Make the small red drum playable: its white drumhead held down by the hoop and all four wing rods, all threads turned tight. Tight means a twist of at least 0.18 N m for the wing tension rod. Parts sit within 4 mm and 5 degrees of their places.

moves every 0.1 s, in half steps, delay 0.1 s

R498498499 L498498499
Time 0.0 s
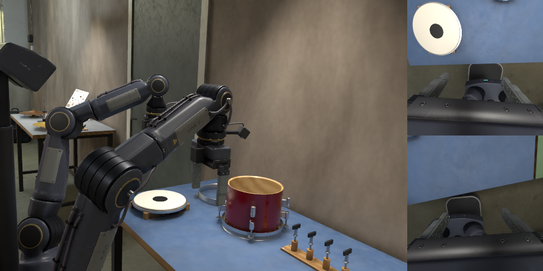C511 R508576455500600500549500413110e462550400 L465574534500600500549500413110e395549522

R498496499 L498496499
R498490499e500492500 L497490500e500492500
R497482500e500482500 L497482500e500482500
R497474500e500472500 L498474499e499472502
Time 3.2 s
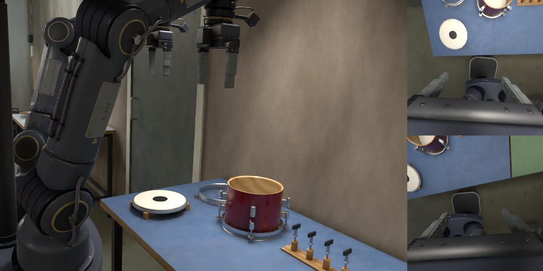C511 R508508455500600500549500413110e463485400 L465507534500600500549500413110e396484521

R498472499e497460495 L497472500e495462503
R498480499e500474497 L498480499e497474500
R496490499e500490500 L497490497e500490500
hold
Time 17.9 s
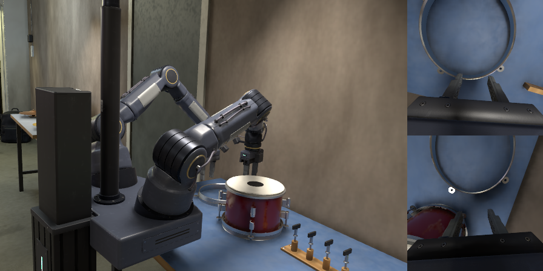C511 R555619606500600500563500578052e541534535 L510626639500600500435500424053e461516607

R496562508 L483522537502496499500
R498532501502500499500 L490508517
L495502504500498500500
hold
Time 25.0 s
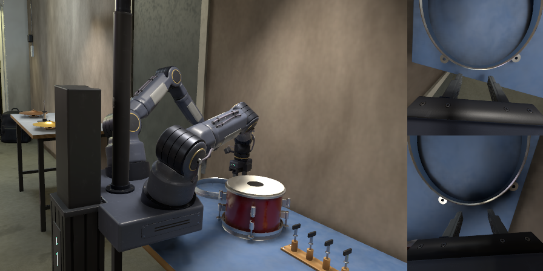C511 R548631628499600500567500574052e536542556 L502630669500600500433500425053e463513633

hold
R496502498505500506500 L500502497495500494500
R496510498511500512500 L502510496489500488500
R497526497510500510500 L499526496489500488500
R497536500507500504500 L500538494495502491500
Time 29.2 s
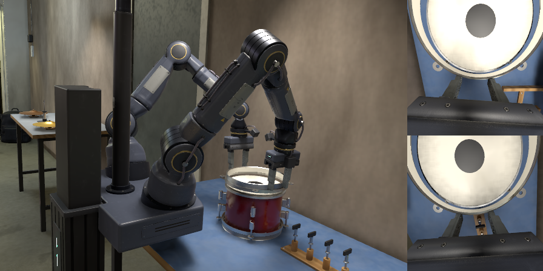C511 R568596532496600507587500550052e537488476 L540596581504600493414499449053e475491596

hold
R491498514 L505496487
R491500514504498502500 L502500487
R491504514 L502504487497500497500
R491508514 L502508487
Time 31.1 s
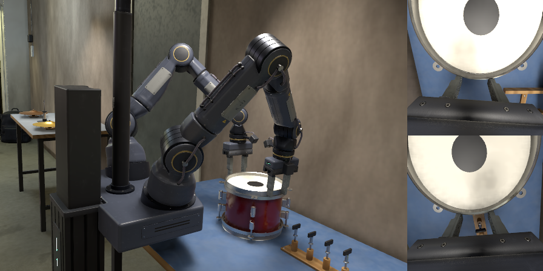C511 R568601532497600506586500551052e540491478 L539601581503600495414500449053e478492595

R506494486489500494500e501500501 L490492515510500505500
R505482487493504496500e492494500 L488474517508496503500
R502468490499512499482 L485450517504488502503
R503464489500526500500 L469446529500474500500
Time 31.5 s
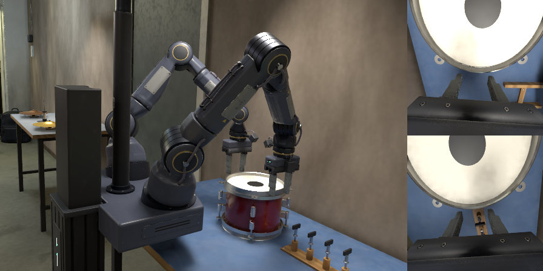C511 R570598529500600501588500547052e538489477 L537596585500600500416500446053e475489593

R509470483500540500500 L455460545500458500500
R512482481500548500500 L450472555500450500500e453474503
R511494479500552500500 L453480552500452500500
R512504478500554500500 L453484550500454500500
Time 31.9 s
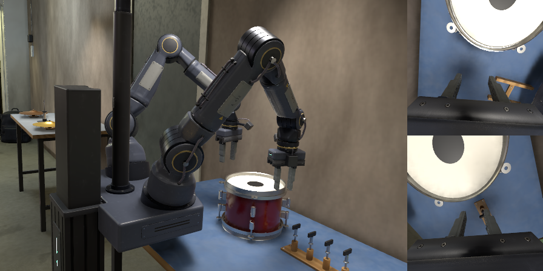C511 R572594526500600501598500521034e535487476 L529590594500600500435500424056e467485594

R512512478500556500500 L453486550500454500500
R512520478499554499500 L453484552500452500500
R512526478499552499500 L452484554501452501500
R512532478500552500500 L447484555500450503500
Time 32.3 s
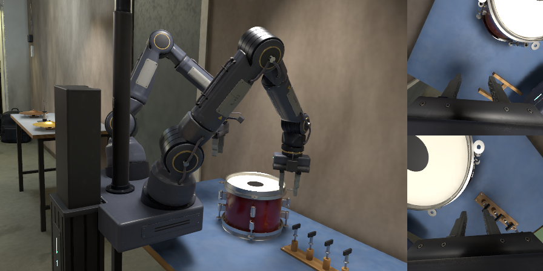C511 R575597521501600500598500480034e535487477 L519586605501600500465500406056e458481595

R512534478500552500500 L447482558500446500500
R511536479500550500500 L446482559500446500500
R509536480500548500500 L445482558500446500500
R509538480500546500500 L445486558500446500500
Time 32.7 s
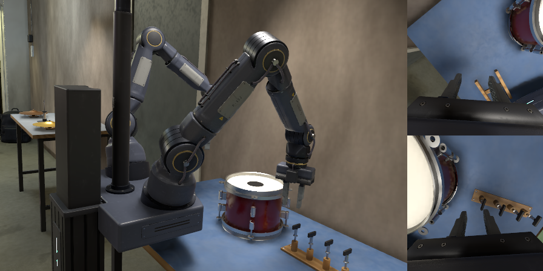C511 R578605517500600500583500444034e539489479 L508583617500600500504500400056e449479597

R510538482500544500500 L447488558501448501500
R508536485499536499500 L456494547501458501500
R506530489499526499500 L468502536500468500500
R502518493500516500500 L480506519500480500500
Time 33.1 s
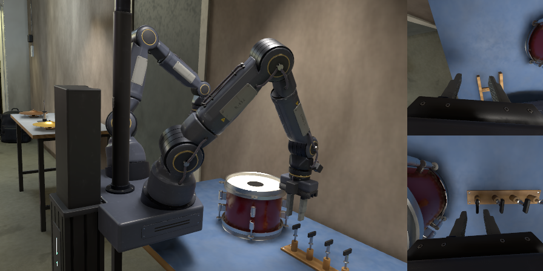C511 R580614513500600499561500421034e544493482 L497582629500600500541500409056e441478598

hold
L497498500
hold
hold
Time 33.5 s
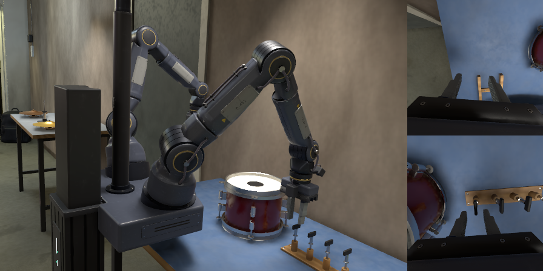C511 R580615513500600500559500419034e545493482 L496582630500600500544500410056e441478598

hold
L497500500
R497500503
L497500500
R497498500
hold
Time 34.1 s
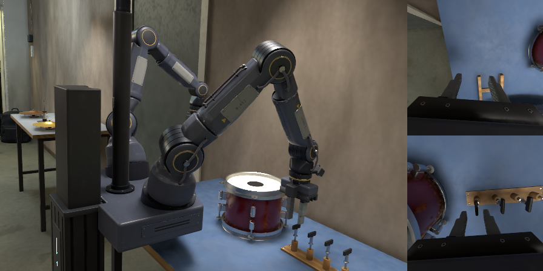C511 R580615513500600500559500420034e545494483 L496582630500600500544500410056e441478598

L497500500
R501502499
R507508499
R511518498
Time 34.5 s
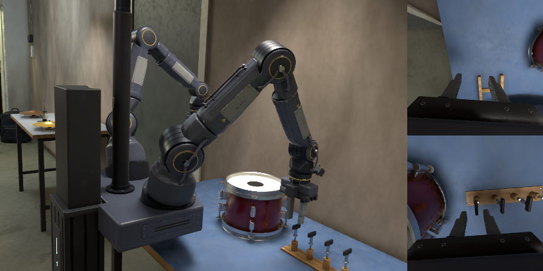C511 R581616513500600500559500420034e546494483 L496582630500600500544500410056e441478598

R506532497
R499534499
R497518500500500500500
hold
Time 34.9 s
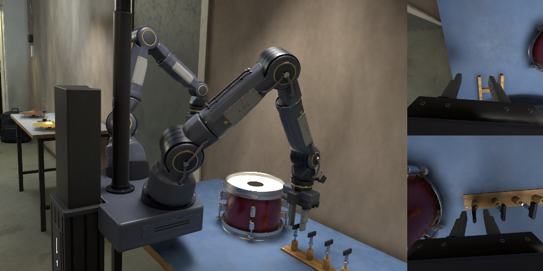C511 R582621513500600500559500420034e549497485 L496582630500600500544500410056e441478598

hold
R499498499500500500466
hold
hold
hold
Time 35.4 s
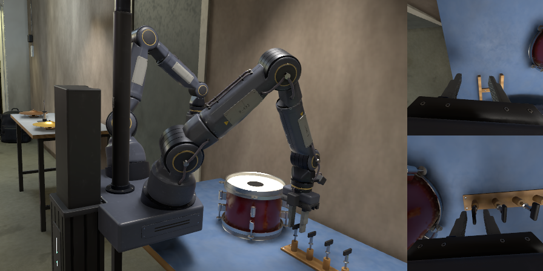C511 R582622513499600500559500419034e549498485 L496582630500600500544500410056e441478598

hold
hold
hold
hold
R497492500
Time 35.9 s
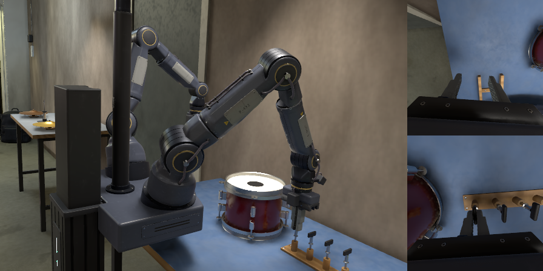C511 R582622513499600500559500419008e549498485 L496582630500600500544500410056e441478598

R497478500501500499500
R497460500
R499436499
R497418506500498500500
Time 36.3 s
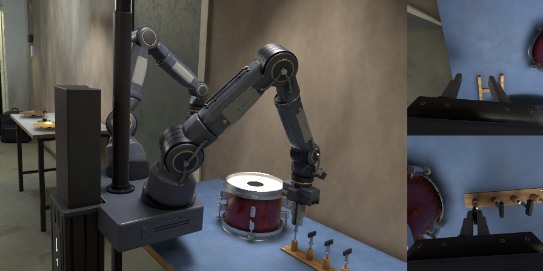C511 R582614513500600500559500420008e544493482 L496582630500600500544500410056e441478598

R492406518500496500500
R488404534500492500500
R483406546500488500500
R481414556500486500500
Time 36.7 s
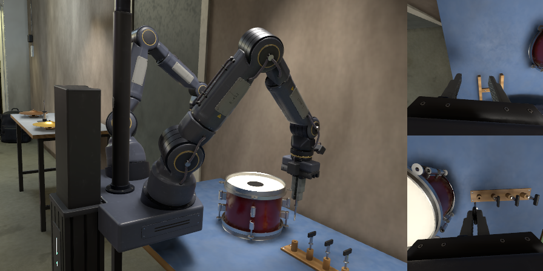C511 R580596518501600500563500422008e536487479 L496582630500600500544500410056e441478598

R480412563500486500500
R478422567500486500500
R474436577500486500500
R471458588500486500500
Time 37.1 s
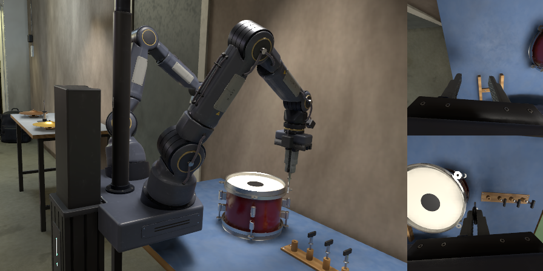C511 R576578532501600500571500430008e529483480 L496582630500600500544500410056e442478598

R467480597500486500500
R467494600500486500500e530518552
R466498604500486500500
R466500604501486501500 L499498499
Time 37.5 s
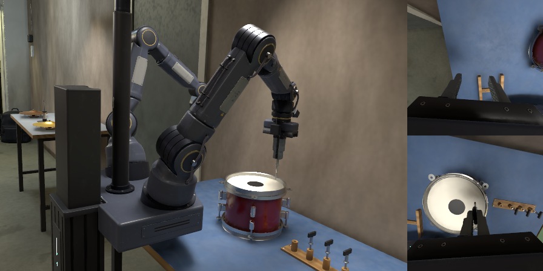C511 R569574553500600500578499437008e532484489 L496582631500600500544500410056e441478598

R467498602503486500500
R466500601501486499500
R467506600501486499500
R471516588500488500500
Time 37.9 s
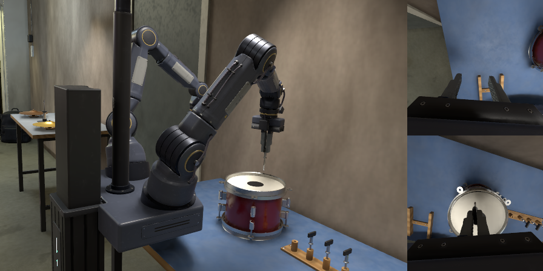C511 R561575579500600500585500447008e537491508 L496582631500600500544500410056e441478598

R480528557500492500500
R488532528
R496520507503498500500
hold
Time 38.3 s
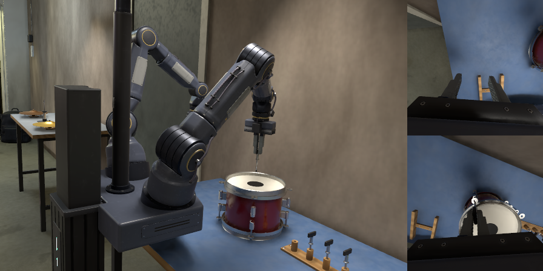C511 R558581587500600500587500450008e538494516 L496582631500600500544500410056e441478598

R500498497
hold
hold
R497500500
R497504500499500499500
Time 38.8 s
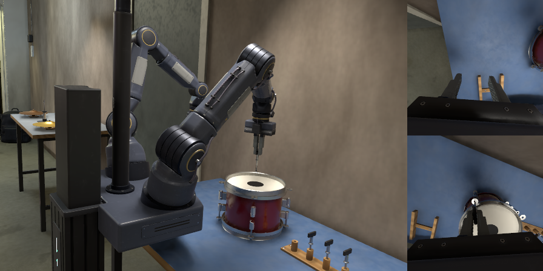C511 R558581587500600501587500451008e539494516 L496582631500600500544500410056e441478598

R499506499
R499508499
R497510497
R499510496
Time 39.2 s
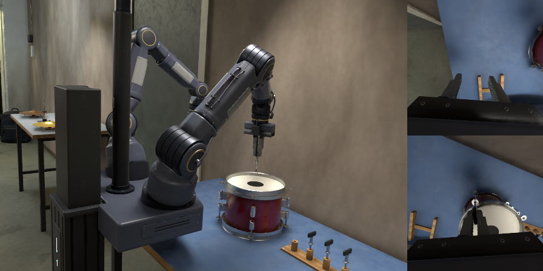C511 R558583587501600500587499451008e539495517 L496582631500600500544500410056e441478598

R500510497
R499508499
hold
hold
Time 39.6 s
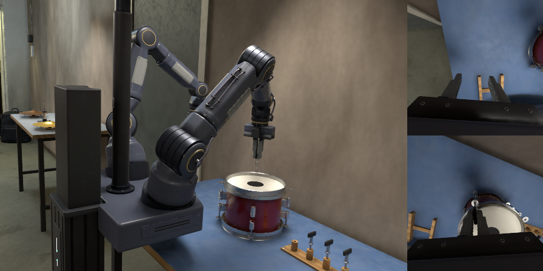C511 R558585587501600500587499451008e539496517 L496582631500600500544500410056e441478598

hold
hold
hold
R500500497
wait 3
R499510499
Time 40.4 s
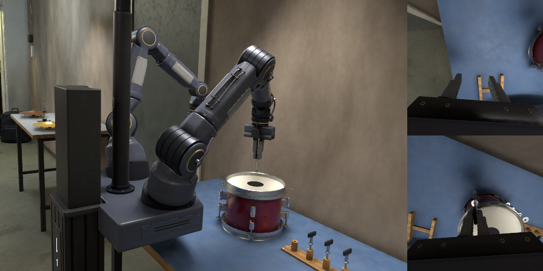C511 R558585587501600500587499451008e539496517 L496582631500600500544500410056e441478598

R499524499
R499534499
R500534497
R499528496
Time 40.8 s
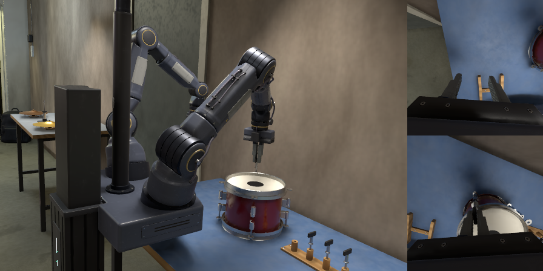C511 R558590587500600500587500451008e540497519 L496582631500600500544500410056e441478598

R497522497
R499516499
R499510499500508500500
R499504499501544501500
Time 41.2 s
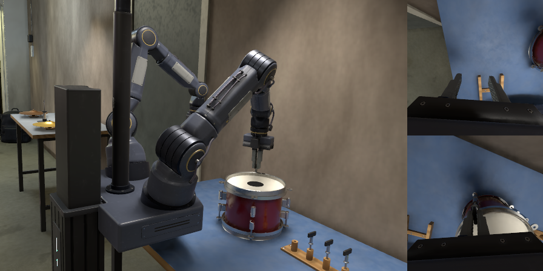C511 R558595587501600500587499451008e541499520 L496582631500600500544500410056e441478598

R500502500501584501500
R500502500500604500500
R500502500500608500500e480492516
R499502499500608500500
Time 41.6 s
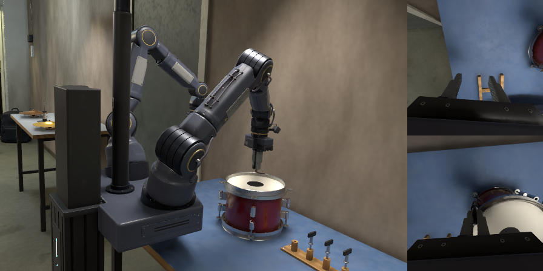C511 R558595587500600500543500410008e537497523 L496582631500600500544500410056e441478598

R499502499499602499527
R500502497499564499500
R500502497501524499500
hold
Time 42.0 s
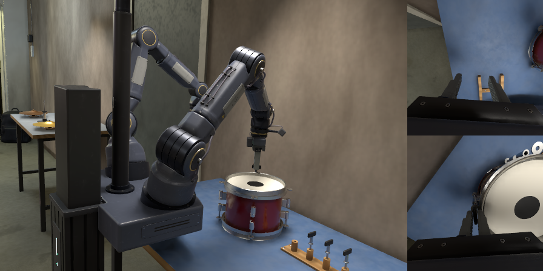C511 R558596587500600499488499401017e533496526 L496582631500600500544500410056e441478598

hold
hold
hold
hold
R500470492500496500500
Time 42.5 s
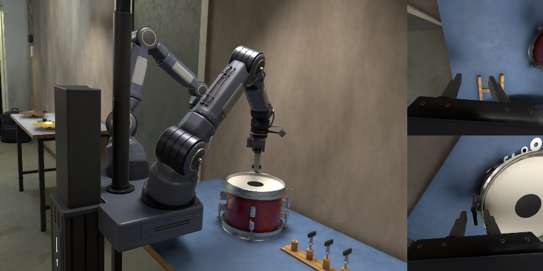C511 R558596587500600500486500401035e533495525 L496582631500600500544500410056e441478598

R506444480500492500500
R517448448500484500500
R529472417500478500500
R534492402500476500500
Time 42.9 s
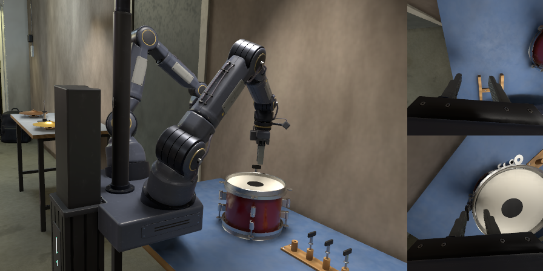C511 R561587579500600500495500400035e532491519 L496582631500600500544500410056e441478598

R535504401499476501500
R536510398499476501500
R536512398500476500500
R536514398500476500500
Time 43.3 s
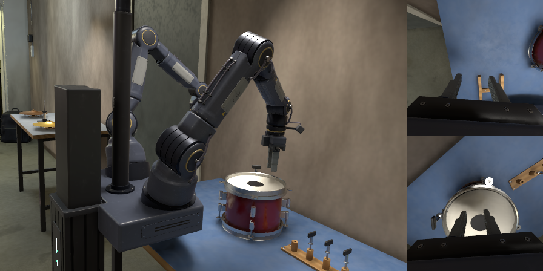C511 R570588555500600500515500401035e534487500 L496582631500600500544500410056e441478598

R536514398499476499500
R536516398499476499500
R535518401500478500500
R532528406500478500500
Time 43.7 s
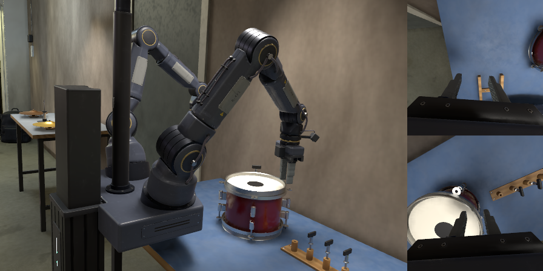C511 R578592534500600500532500405035e535486488 L496582630500600500544500410056e441478598

R532540406500476500500
R532550412500476500500
R529554417499476499500e529526470
R528558416499478499500
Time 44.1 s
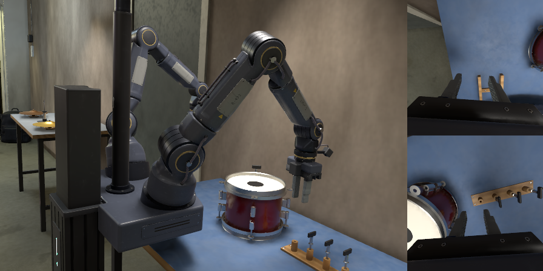C511 R585601517500600500547500411035e538488483 L496582630500600500544500410056e441478598

R526560420500480500500
R520552440500486500500
R512540461500492500500
R506520480499496499500
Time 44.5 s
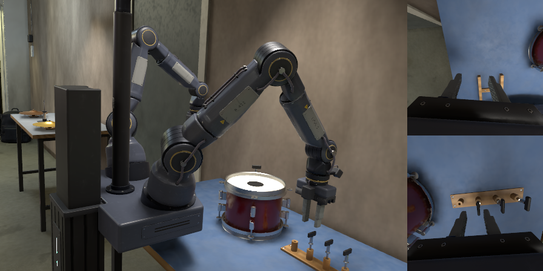C511 R590613502500600500558500418035e545495477 L496582630500600500544500410056e441478598

R500506494
hold
R497498500
R497500500
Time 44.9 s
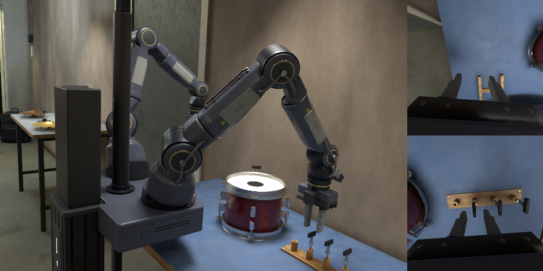C511 R591615500500600500559500419035e546496477 L496582630500600500544500410056e441478598

R497514500501500499500
R496528498503500497500
R497530497
R496524498
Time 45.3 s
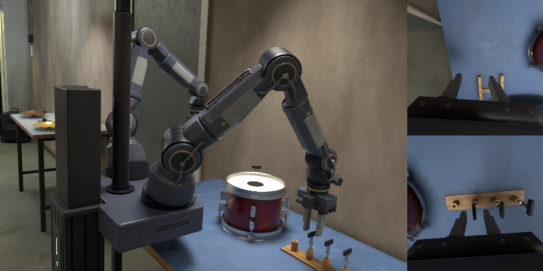C511 R590620500501600501559500419035e549498477 L496582630500600500544500410056e441478598

R497512500
hold
hold
R497498500500500500466
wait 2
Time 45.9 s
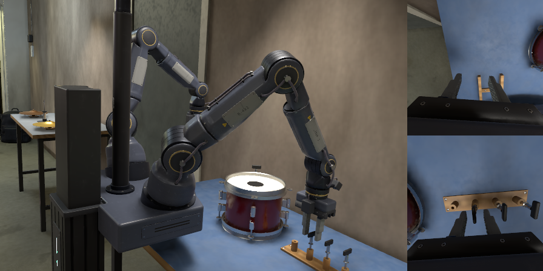C511 R590622500501600501559500419035e550499477 L496582630500600500544500410056e441478598

hold
hold
hold
hold
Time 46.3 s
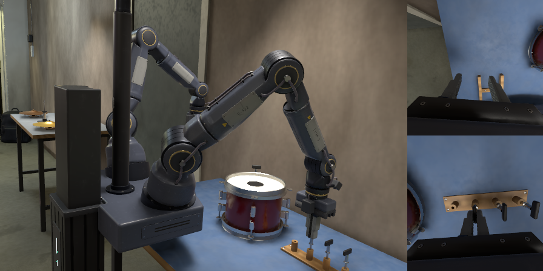C511 R590622500501600501559500419006e550499477 L496582630500600500544500410056e441478598

hold
R500496500
R500484500
R500466500499500501500
R499442501
R497424503
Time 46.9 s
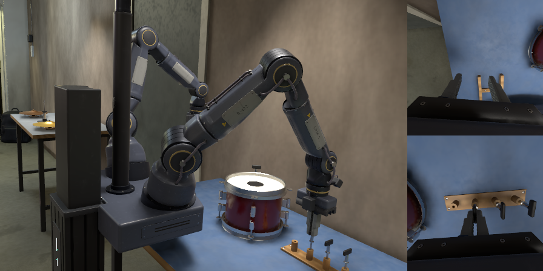C511 R590619500500600500559500419006e548498477 L496582630500600500544500410056e441478598

R483414514500498500500
R468414527
R454422541500496500500
R443432551501494501500
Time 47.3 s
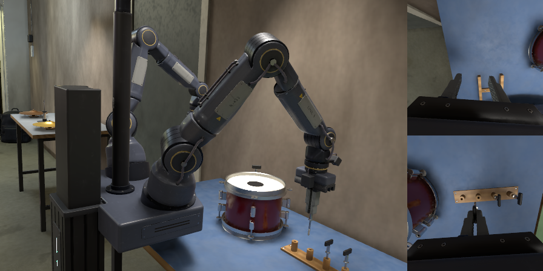C511 R587601503501600500559500420006e537489475 L496582630500600500544500410056e441478598

R436436555500492503500
R435436556499494501500
R435438556500494500500
R435442556500494500500
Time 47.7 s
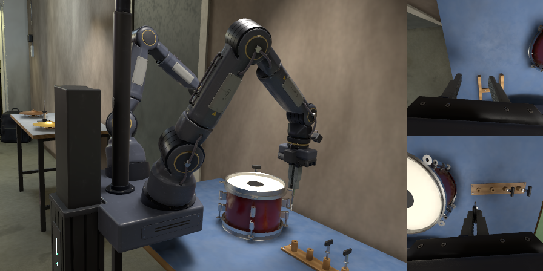C511 R574587515500600500563500422006e525482474 L496582630500600500544500410056e441478598

R432448559501494501500
R430458563501494501500
R426476567500494500500
R420490570500494500500
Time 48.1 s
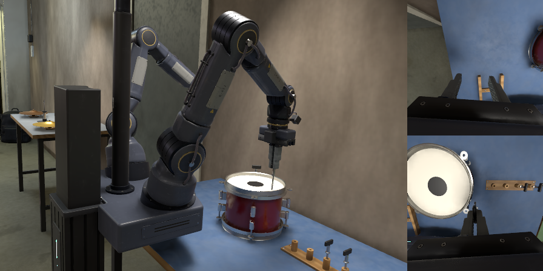C511 R560576528500600500567500425006e518479473 L496582630500600500544500410056e441478598

R422496568501492501500
R420498570501492501500
R422500568500494500500
R422500568500494500500
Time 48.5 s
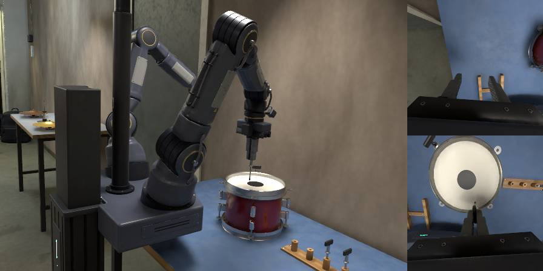C511 R543574543500600500570500429006e519478478 L496582631500600500544500410056e441478598

R422504571501494501500
R427510566501494501500
R446524545
R471534522501498501500
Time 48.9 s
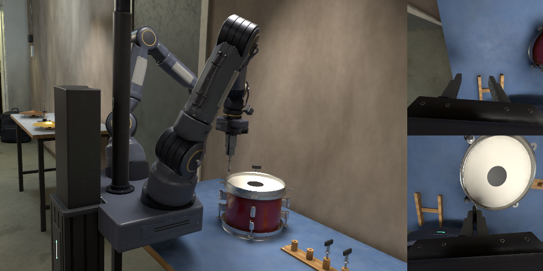C511 R525576560500600500574500432006e523480492 L496582631500600500544500410056e441478598

R487524507501498501500e516508520
R496508501
hold
hold
